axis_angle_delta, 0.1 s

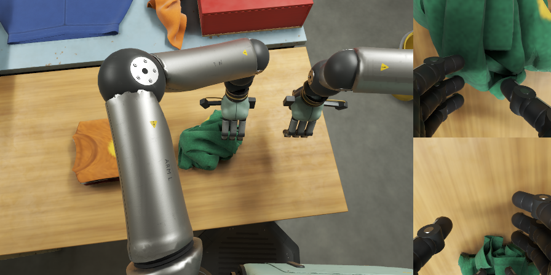R 497 -39 147, -1 0 -100, -100 0 1, 60, tips 0 -40 145, 23 38 146, 0 38 146, -23 38 146. L 485 133 86, -31 0 -95, 95 0 -31, 36, tips 0 28 145, 23 -26 147, 0 -26 147, -23 -26 147. Base. Camera 196 211 913, 30 0 -95, 3 -100 1

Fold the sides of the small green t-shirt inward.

right gripper: 6.0; thumb: 0.0 0.0 0.0; index: 0.0 0.0 0.0; middle: 0.0 0.0 0.0; ring: 0.0 0.0 0.0
left position: -0.5 0.0 -1.3; gripper: 3.6; thumb: 0.0 0.0 0.0; index: 0.0 0.0 0.0; middle: 0.0 0.0 0.0; ring: 0.0 0.0 0.0
